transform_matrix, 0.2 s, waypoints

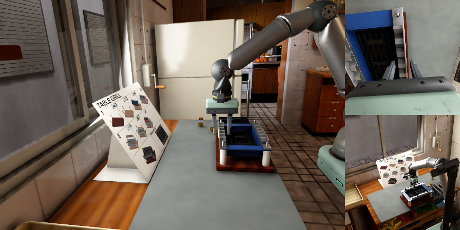R 533 58 103, 0 1 -100, 100 0 0, 40. Base. Camera 568 865 410, 17 -94 -29, -98 -17 -5
matrix: 0.001 1.000 -0.005 0.533 1.000 -0.001 0.006 0.058 0.006 -0.005 -1.000 0.103; gripper: 0.040
base: 0.000 0.000 0.000

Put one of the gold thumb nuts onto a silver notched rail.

matrix: 0.001 1.000 -0.005 0.533 1.000 -0.001 0.007 0.058 0.007 -0.005 -1.000 0.123
